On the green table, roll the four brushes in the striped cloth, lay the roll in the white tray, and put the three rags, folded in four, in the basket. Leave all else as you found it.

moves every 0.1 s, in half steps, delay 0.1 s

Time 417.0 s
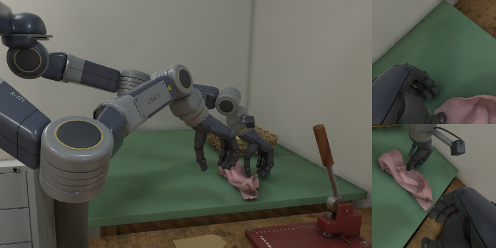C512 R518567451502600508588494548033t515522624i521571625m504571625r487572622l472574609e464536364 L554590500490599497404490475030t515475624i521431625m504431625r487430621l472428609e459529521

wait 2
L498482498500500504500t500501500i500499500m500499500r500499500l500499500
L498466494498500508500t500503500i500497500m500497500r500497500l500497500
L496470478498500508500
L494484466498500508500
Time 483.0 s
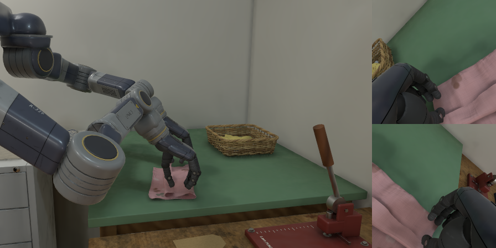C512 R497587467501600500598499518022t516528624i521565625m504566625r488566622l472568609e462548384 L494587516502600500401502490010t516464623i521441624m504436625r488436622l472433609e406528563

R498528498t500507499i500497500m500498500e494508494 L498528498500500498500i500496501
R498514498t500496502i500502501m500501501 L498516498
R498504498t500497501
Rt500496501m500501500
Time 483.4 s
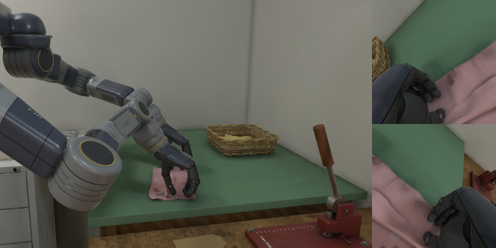C512 R497591467502600501598498518018t515531624i521564625m504565625r488566622l472568609e461549383 L494591515503600500401503490018t515469624i521436625m504436625r488436622l472433609e405530563

Rt500496501
Rt500493501i500503500m500503500r500502500l501503500 Lt499505501i500497500m500497500r500497500l500498500
R496502498t500492501 L496504498
R494502498t499491501r500502500 L494504498t499507501i500497500m500497500l500497500
R492502498t499489500i500503500m500504500r500504500l500503500 L492504500t500510500i500497500m500497500r500497500l500497500
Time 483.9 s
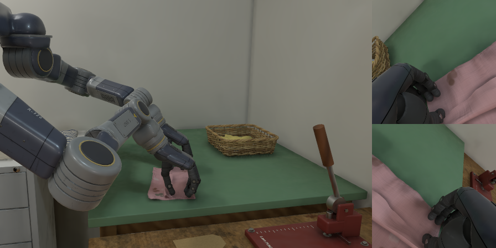C512 R497591467502600501598498518025t515527624i521568626m504567625r488568622l473570609e461549383 L494591515503600500401503490021t515469624i521434625m504434625r488433622l472431609e405531563

R490502498m500503500r500503500 L490504500
R490502498t500488500i500505500m500506500r500505500l500505500 L490504498500500502500t500514500i500496500m500495500r500496500l500496500
R490502498t500490500l500503500 L490502498t500512501
R490502496500498502500t500489500i500505500m500508500r500505500l500505500 L490502498t500515501i500494500m500493500r500495500l500495500
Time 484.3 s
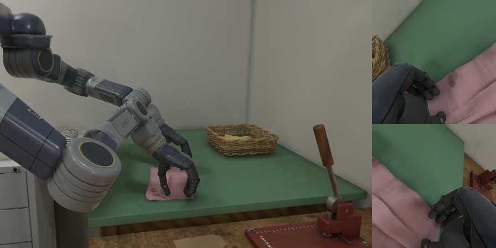C512 R496591467502600501598498518038t515518624i521572625m504572625r488573622l473575609e461549383 L492591515502600500401502490033t515478623i521430625m504430625r488429622l472427609e404530563

R492502496t500490500i500505500m500507500l500504500 L490502498t500513501i500495500m500493501l500496500
R492502498t500490500i500506500m500509500r500505500l500505500 L490504496t500513500i500494500m500491500r500495500l500495500
R490502498t500491500i500506500m500505500r500504500l500504500 L490504496t500511500m500495500r500495500l500495500
R490502498t501492500i500505500r500505500l500504500 L490504498t501510500i500496500m500497500r500495500l500495500
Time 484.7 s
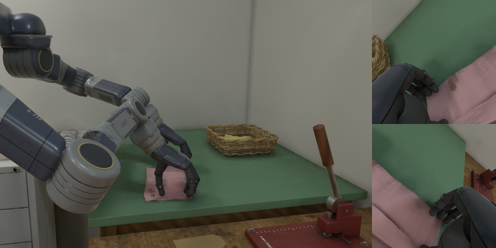C512 R495591466501600501598499519053t515511624i521577625m504580625r488578622l473580609e461550382 L491591515502600500401502490049t514487624i521424625m504422625r488424622l472422609e404531563

R492500498t501492500i500507500m500503500r500505500l500505500 L490502500t501509500i500495500m500497500r500495500l500495500
R492500496498500500500i500507500r500504500 L490502498t501507500r500496500l500496500
R492502496i500507500l500503500 L490502498500500502500i500497500
R494502498500500500500t500498500i500507500 Lt500501500
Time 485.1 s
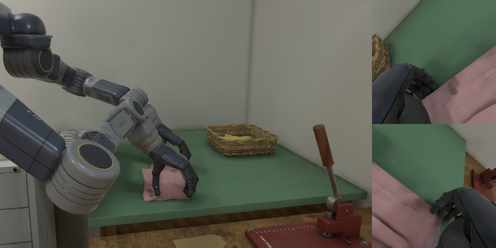C512 R493591466501600500598499519062t516506624i521581625m504583625r488583622l472585609e460550382 L490591515501600500401501490061t515495624i521419625m504418625r488418622l472416609e402531563

Ri500502500r500499500l500499500 L496502498t500499500
Rt500507500i500496500m500498500r500494500l500493500 Lt500498501
Rt500514500i500492500m500496500 Lt500497501
Rt500518499i500491499m500495500r500495500 Lt500496501
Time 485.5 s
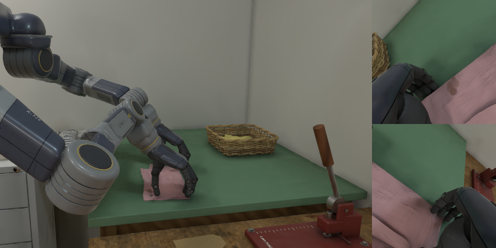C512 R493591466501600500598499519055t516510624i521579625m504582625r488579622l472580610e460550382 L489591515500600500401500490061t515495624i521418625m504418625r488418622l472416609e403530563

Rt500513499m500495499r500496500l500496500 Lt500495500
Rt500507500i500496500m500495500r500494500l500494500 Lt499494500
Rt500501500i500497500m500495500r500493500l500493500 Lt499493500
R500500498t500499500r500494500 Lt500493500
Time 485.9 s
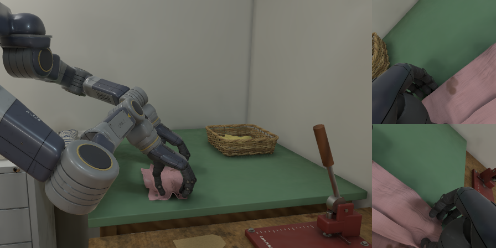C512 R493591466501600500598499519038t516521624i521572625m504577625r488574622l472575610e460550382 L489591515500600500401500490059t515493625i521418625m504418625r488418622l472416609e403530563

Rm500497500r500495500l500496500 Lt500493500
Ri500499500 Lt500495500i500498500m500499500r500498500l500499500
R498488498i500501500m500500501r499500500l500499500 L500490500t500495500
R498470498t499499501i500502501r500504500l500503500 L498472500m500498500l500498500
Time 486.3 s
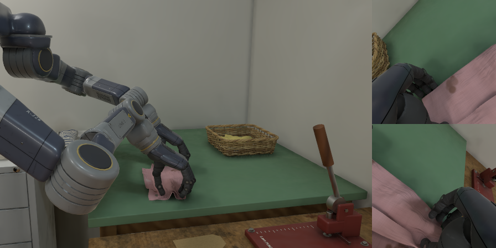C512 R493591466501600500598499519036t516521624i521570625m504574625r488568622l472570610e460550382 L489591515500600500401500490057t515490625i521418625m504418625r488417622l472415609e403530563

R500458498502496500500t499491501i500511501m500509500r500514500l500514500 L496458498498500498500t500500499i500499500r500499500
R502456498504488502500t499489501i500513501m500510500r500515500l500516500 L490456496496498498500t500503500i500499500r500499500e494474508
R504456498506482502500t500491500i500510500r500512499 L486456496494498500500t500504500
R504458498508482502500e508480478 L486458496494498500500
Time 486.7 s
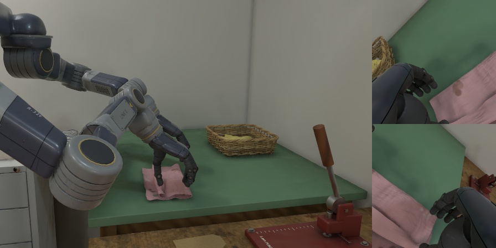C512 R494582466500600502597500525055t515512625i521582626m504582625r487581622l472585610e462548381 L488583515501600498401501489057t515488624i521416625m504416625r488416622l472413609e402526564

R502470500506486502500r500502500 L490470496496498500500t500502500
R502486498 L494486498
hold
hold
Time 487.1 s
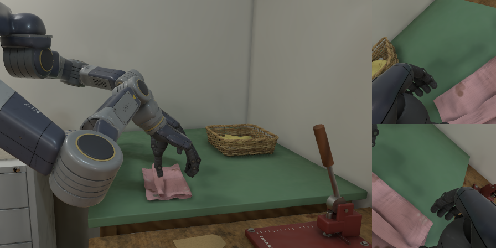C512 R494577466498600505595500532059t515510624i521584626m504584626r487585622l472587610e463545378 L487578515501600495401500488059t515491624i521416625m504416625r488415622l472413609e400523565

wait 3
R498500498
hold
hold
R494500498 L494500496
R478502496500498502500 L474502494498500502500
R460504494500496504500 L450502490496500504500
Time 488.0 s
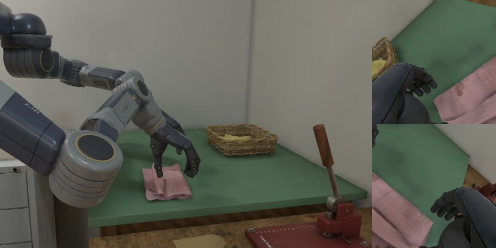C512 R493578466498600505595500532059t515510624i521584626m504584626r487585622l472587610e463545378 L486578514500600495401500488060t515491624i521416625m504416625r488415622l472413609e400523565

R450504494502496504500 L438502488498500504500
R452504494502496504500 L442504488498500504500
R470502496 L464502492
L488500496
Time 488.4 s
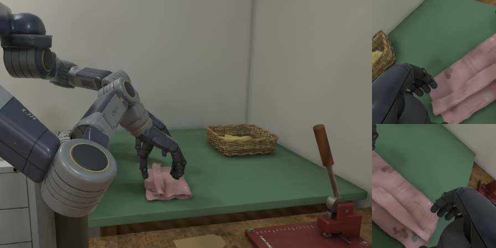C512 R484579465495600506594503535059t515510624i521584626m504584626r487585622l472587610e461548376 L474579512498600493401497488060t515491624i521416625m504416625r488415622l472413609e391524565

R498500498
hold
L498498498500502500500t500496500i500504500m500504500r500504500l501504500
R498498498498500500500 L502500502500516498500t500488500i500512500m500512500r500512500l501512500e498480502
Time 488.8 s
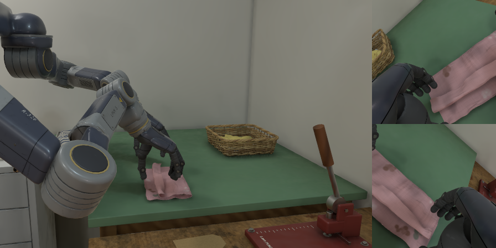C512 R484579465495600506594503535059t515510624i521584626m504584626r487585622l472587610e460549376 L474579512497600493401496488060t515491624i521416625m504416625r488415622l472413609e390524565

R498498500 L510500506500530496500t500488500i500512500m500512500r500512500l500511500
R498498502498502500500 L514500508500534496500t500489500i500512500m500512500r500512500l500510500
R498498502496502500500 L514500508500536496500t500491500i500506500m500505500r500505500l500504500
L512500508500536496500t500497500i500505500m500505500r500505500l500504500
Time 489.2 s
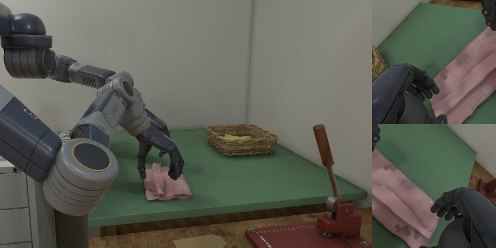C512 R483579466495600504594504535059t515510624i521584626m504584626r487585622l472587610e461548378 L476579513498600493400499510033t515478624i521430626m504430625r488429622l473427610e388519566

R496500498498502498500 L512500508500536496500t500497500l500504500
R496500500498502498500 L512500506502536496500t501497499i500503499m500502500
R496498502496500498500 L512498508502536494500t501487497i500508498m500503499
L512498508500536494500t500497500i500502500m500501500e508504500
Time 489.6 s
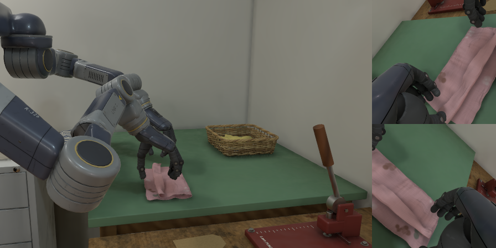C512 R483579466496600502594504533059t515510624i521584626m504584626r487585622l472587610e462548379 L479580515499600495407501536024t515473624i521434625m504433625r488433622l473431610e389515567

R498498500498502498500 L512500508500536496500t501492498i500504499m500503499e516514498
R498498500498502500500 L514500508502536496500t499506501i500496501m500499500e516524498
R496500502498502500500 L512502506500536496500e520530496
R496502512e506490516 L512506498500534496500i500496501m500498501
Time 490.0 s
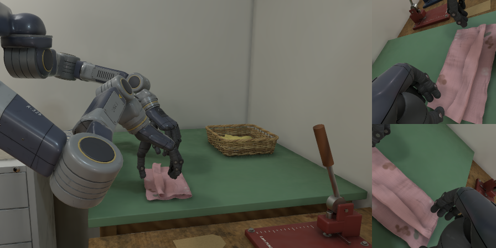C512 R483579466496600500594504533059t515510624i521584626m504584626r487585622l472587610e462547381 L483580518501600495420504559018t515468623i521437625m504435625r488433622l473431610e391517566

R496504526 L512512494502532498500
R496506532 L512514490502530498500
R494506532 L510514490500528498500
R494506530 L510514490500528500500
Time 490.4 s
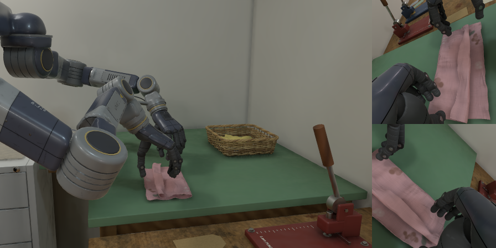C512 R482580473496600499595504532059t515510624i521584626m504584626r487585622l472587610e463545387 L486583517501600495438505578024t515473624i521434625m504433625r488433622l473431610e399524565

R494506530 L512514490502528500500
R494506530 L512514490502528498500
R494508532 L510516490500526498500
R494518530 L506518492500516500500e528510492
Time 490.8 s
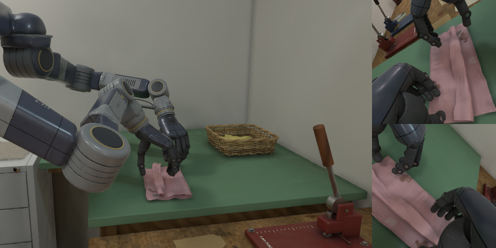C512 R481582479496600499595504532059t515510624i521584626m504584626r487585622l472587610e463545392 L488586515500600495454505589024t515473624i521434625m504433625r488433622l473431610e405527564

R492530526 L500522496502506500500e514506496
R492536514e494506512 L498522498e504510498
R496534504 L498516498e502510496
R498520498 L498508498e502504498
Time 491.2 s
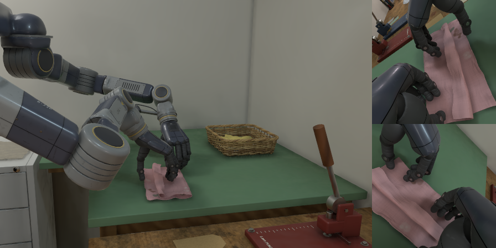C512 R480588484496600499595504532059t515510624i521584626m504584626r487585622l472587610e462546397 L489591514500600495458504591024t514473624i521434625m504433625r488433622l473431610e408530562

hold
R500500498 Lt501500501
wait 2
L498506498
R494498496
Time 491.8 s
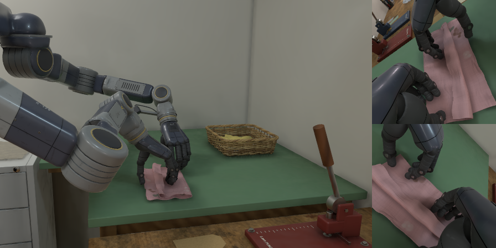C512 R480590484496600500595504532059t515510624i521584626m504584626r487585622l472587610e461547397 L489591515500600496458504591024t515472624i521434625m504433625r488433622l473431610e408530562

R486498494
R480500494
R480500494
R480500494
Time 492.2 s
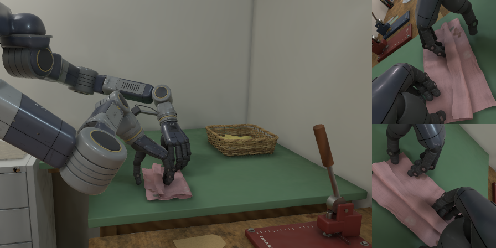C512 R477590483496600500595504532059t515510624i521584626m504584626r487585622l472587610e461548396 L489591515500600496458504591024t515472624i521434625m504433625r488433622l473431610e408529562

R480498494 Lt501501501
R484498494
hold
hold
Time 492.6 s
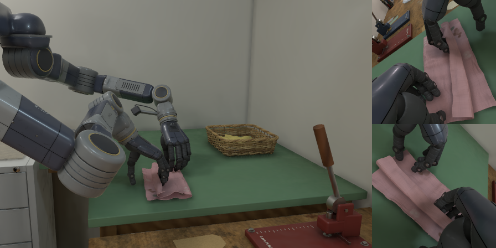C512 R474590482497600500595503532059t515510624i521584626m504584626r487585622l472587610e460549396 L489591514500600496458504591024t515473625i521434625m504433625r488433622l473431610e408529562

hold
Lt501501500
hold
hold
R500498500 Lt501501500
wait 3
R490496496
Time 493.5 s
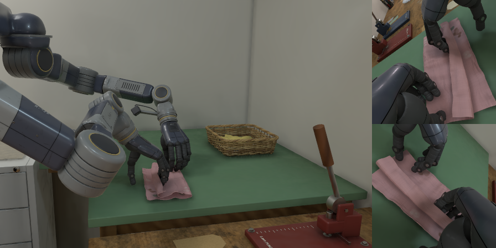C512 R474590482496600500595504532059t515510624i521584626m504584626r487585622l472587610e460549396 L489591515500600496458504591024t515473624i521434625m504433625r488433622l473431610e408529562

R482494494
R480492494
R480488494
R478490494
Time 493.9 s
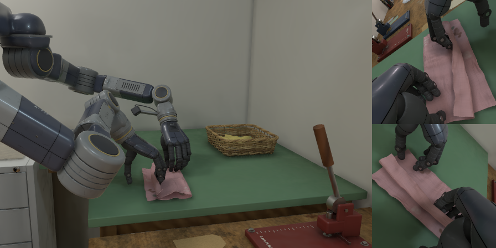C512 R471589481496600500595503532059t515510624i521584626m504584626r487585622l472587610e460550396 L489591515500600496458504591024t515473624i521434625m504433625r488433622l473431610e408529562

R478494494
R480502494e502498502
R484504496e502498500
R492504496
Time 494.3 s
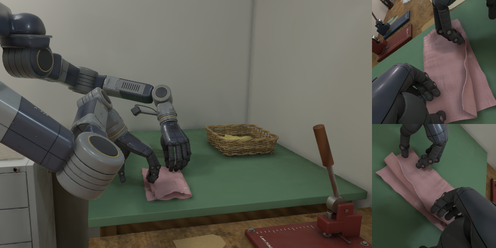C512 R467588480496600500595504532059t515510624i521584626m504584626r487585622l472587610e460550396 L489591515500600496458504591024t515473624i521434625m504433625r488433622l473431610e408530562

hold
hold
hold
hold
R508506504498508500500
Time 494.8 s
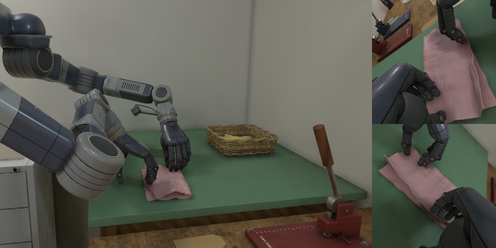C512 R466589480496600500595504532059t515510624i521584626m504584626r487585622l472587610e460550396 L489591515500600496458504591024t515473624i521434625m504433625r488433622l473431610e408530562

R516512508498514500500
R512510506500510500500
R506504498
R504500482
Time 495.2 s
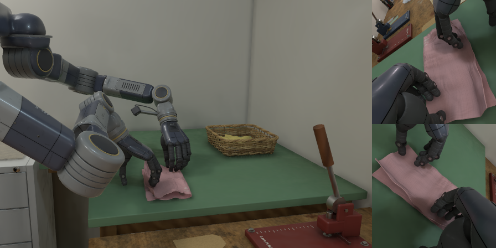C512 R468590481496600499597504526059t515510624i521584626m504584626r487585622l472587610e459550398 L489591515500600496458504591024t515473624i521434625m504433625r488433622l473431610e408530562

R504500464
R506500456
R506500456
R506500458
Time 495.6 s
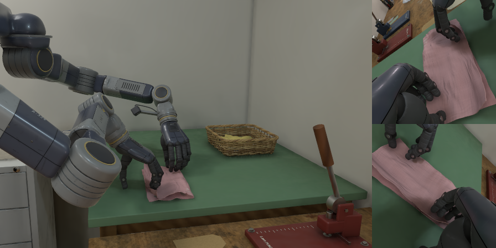C512 R470591474496600499597504526059t515510624i521584626m504584626r487585622l472587610e459552392 L489591514500600496458504591024t515473624i521434625m504433625r488433622l473431610e408530562

R506500458e498500460
R506500458e498498460
R506500460
R504500476m499501499
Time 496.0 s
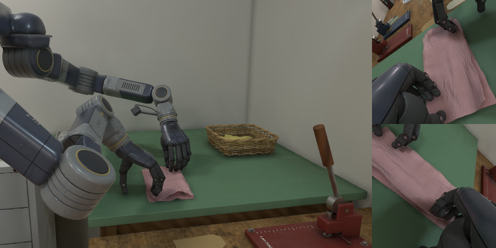C512 R472591465496600499597504526059t515510624i521584626m504584625r487585622l472587610e458553381 L489591514500600496458504591024t515473624i521434625m504433625r488433622l473431610e408529562

R502502492
hold
hold
R498500498i500501500m500500501
L498502498498502500500
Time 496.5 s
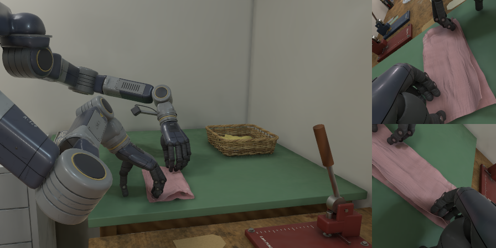C512 R472591464496600499597504526060t515509624i521584626m504585624r487585622l472587610e458553380 L489591515500600496458504591024t515473624i521434625m504433625r488433622l473431610e408530562

L496484496500516498500
L492468490500526496500
L484474472500520498500
L472492454t499500500e498494502
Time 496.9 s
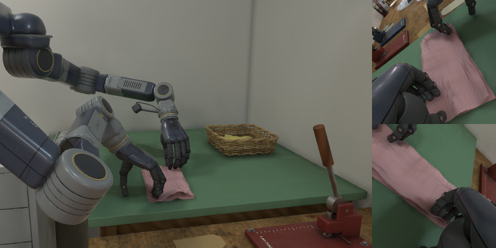C512 R472591464496600499597504526059t515509624i521584626m504584625r487585622l472587610e458553380 L489588514501600496468504595025t516473625i521434625m504433625r488433622l473431610e410529562

Rm501500500 L468502446t499499500e494498502
L466504448e490502502
L464508456e486506502
L460514466e482508502
